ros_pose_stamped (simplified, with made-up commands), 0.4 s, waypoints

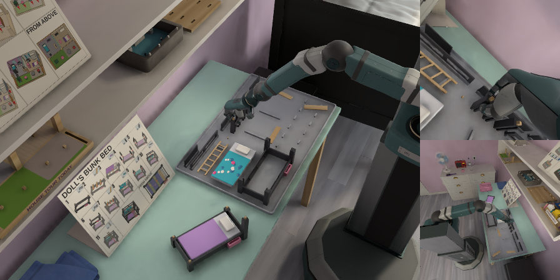R 104 -690 72, 0 0 -100, 4 -100 0, 8, tips 15 30 124, 15 63 125, 6 43 74. Base. Camera 1305 -25 1508, -55 -36 -75, -54 84 -1
pose: {position: {x: 0.1039, y: -0.6898, z: 0.0722}, orientation: {x: 1.000, y: 0.021, z: 0.000, w: 0.001}}
gripper: {position: 0.0084}
thumb: {thumb_x: 0.0152, thumb_y: 0.0295, thumb_z: 0.1239}
index: {index_x: 0.0152, index_y: 0.0627, index_z: 0.1253}
middle: {middle_x: 0.0063, middle_y: 0.0432, middle_z: 0.0738}
base: {forward: 0.0000, left: 0.0000, turn_left: 0.000}

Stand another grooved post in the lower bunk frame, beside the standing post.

gripper: {position: 0.0033}
thumb: {thumb_x: 0.0152, thumb_y: 0.0341, thumb_z: 0.1230}
index: {index_x: 0.0158, index_y: 0.0556, index_z: 0.1237}
middle: {middle_x: 0.0062, middle_y: 0.0432, middle_z: 0.0735}
